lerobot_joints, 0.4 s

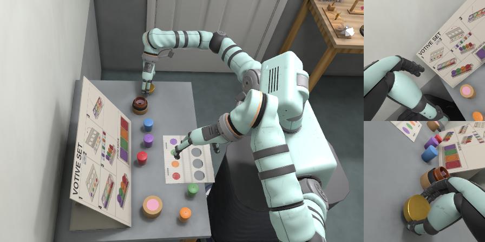R joints 29 79 -1 93 138 -94 -29, 499 -401 828, 0 0 -100, 37 93 0, 43, tips 13 12 104, 20 68 105, 5 67 105. L joints 150 71 -73 107 149 -126 115, 434 128 1194, 0 0 -100, -100 0 0, 81, tips 13 10 103, 18 -89 104, 3 -90 105. Torso joints 124. Camera 610 512 1881, -18 -56 -81, -98 14 12
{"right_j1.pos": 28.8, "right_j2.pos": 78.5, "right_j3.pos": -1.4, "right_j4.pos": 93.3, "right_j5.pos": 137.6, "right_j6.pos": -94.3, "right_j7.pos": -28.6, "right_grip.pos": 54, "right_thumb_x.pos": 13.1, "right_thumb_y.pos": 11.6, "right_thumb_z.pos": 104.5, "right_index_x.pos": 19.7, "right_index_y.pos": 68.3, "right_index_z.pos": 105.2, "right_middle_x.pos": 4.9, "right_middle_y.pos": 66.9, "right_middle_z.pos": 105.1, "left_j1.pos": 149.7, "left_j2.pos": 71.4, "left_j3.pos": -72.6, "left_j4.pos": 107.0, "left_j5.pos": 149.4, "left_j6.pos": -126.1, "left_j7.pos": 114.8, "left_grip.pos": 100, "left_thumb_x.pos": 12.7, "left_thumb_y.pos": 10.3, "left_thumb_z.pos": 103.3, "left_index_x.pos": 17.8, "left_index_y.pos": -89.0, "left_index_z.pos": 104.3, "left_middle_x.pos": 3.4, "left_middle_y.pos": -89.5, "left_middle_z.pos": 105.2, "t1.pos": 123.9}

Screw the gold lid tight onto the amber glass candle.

{"right_j1.pos": 51.7, "right_j2.pos": 78.2, "right_j3.pos": -14.4, "right_j4.pos": 92.5, "right_j5.pos": 144.8, "right_j6.pos": -104.0, "right_j7.pos": -19.3, "right_grip.pos": 35, "right_thumb_x.pos": 14.0, "right_thumb_y.pos": 31.8, "right_thumb_z.pos": 100.7, "right_index_x.pos": 18.9, "right_index_y.pos": 56.3, "right_index_z.pos": 104.2, "right_middle_x.pos": 4.9, "right_middle_y.pos": 54.5, "right_middle_z.pos": 102.4, "left_j1.pos": 149.7, "left_j2.pos": 71.4, "left_j3.pos": -72.6, "left_j4.pos": 106.9, "left_j5.pos": 149.4, "left_j6.pos": -126.1, "left_j7.pos": 114.8, "left_grip.pos": 100, "left_thumb_x.pos": 12.7, "left_thumb_y.pos": 10.3, "left_thumb_z.pos": 103.3, "left_index_x.pos": 17.8, "left_index_y.pos": -89.0, "left_index_z.pos": 104.3, "left_middle_x.pos": 3.4, "left_middle_y.pos": -89.5, "left_middle_z.pos": 105.2, "t1.pos": 123.9}
